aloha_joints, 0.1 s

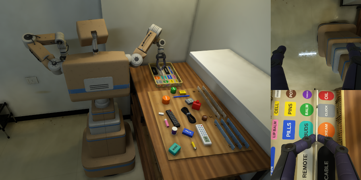R joints -36 142 -10 86 -71 57 8, 221 -554 76, -53 8 -84, 8 100 4, 0, tips 0 -6 145, 0 7 146. L joints 129 45 -100 133 -84 27 -92, 307 270 95, 0 0 -100, 0 -100 0, 126, tips 0 75 146, 0 -74 147. Torso joints 346. Base. Camera -1102 -66 882, 78 -15 -60, -18 -98 1
[2.248, 0.779, -1.753, 2.317, -1.460, 0.471, -1.612, 1.00, 0.000, 0.075, 0.146, 0.000, -0.074, 0.147, -0.630, 2.478, -0.167, 1.501, -1.233, 0.992, 0.138, 0.00, 0.000, -0.006, 0.145, 0.000, 0.007, 0.146, 0.346, 0.000, 0.000, 0.000]

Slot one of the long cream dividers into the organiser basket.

[2.248, 0.779, -1.753, 2.317, -1.460, 0.471, -1.612, 1.00, 0.000, 0.075, 0.146, 0.000, -0.074, 0.147, -0.633, 2.472, -0.162, 1.506, -1.229, 0.983, 0.143, 0.00, 0.000, 0.017, 0.132, 0.000, -0.027, 0.124, 0.346, 0.000, 0.000, 0.000]
